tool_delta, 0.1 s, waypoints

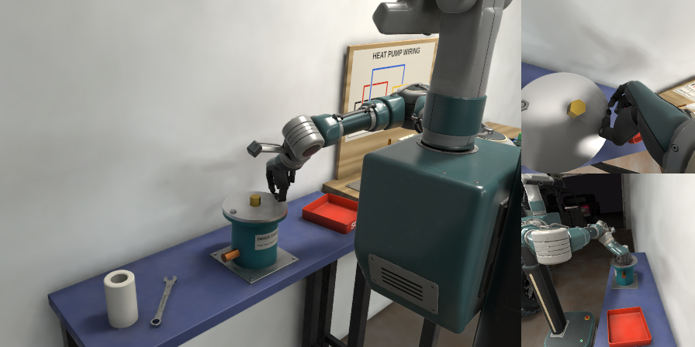R 49 478 1022, -1 100 4, -29 -4 96, 10, tips 17 29 107, 18 65 108, 6 44 74, -10 40 66, -21 39 60. Camera 1407, 1 38 93, 100 -2 0

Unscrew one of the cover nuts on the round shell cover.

R499500500500499502501t500500500i501499500m500500500r500500500l500500500
